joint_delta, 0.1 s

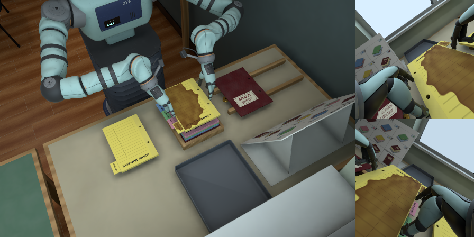R joints 80 41 -66 110 69 -92 122, 527 5 891, 1 29 -96, 100 -2 0, 45, tips 8 0 104, 10 80 105, 5 36 62. L joints 53 56 -36 120 73 -95 96, 527 157 892, 0 -22 -97, -100 -1 0, 45, tips 8 0 104, 11 -79 105, 5 -37 62. Torso joints 188. Base. Camera 1161 -244 1809, -52 23 -83, 47 88 -5

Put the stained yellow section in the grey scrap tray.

R503498502501503500500499t505499500i503499500m500500500 L504500500503506498503499t508500500i504501501m500500500 B500500500
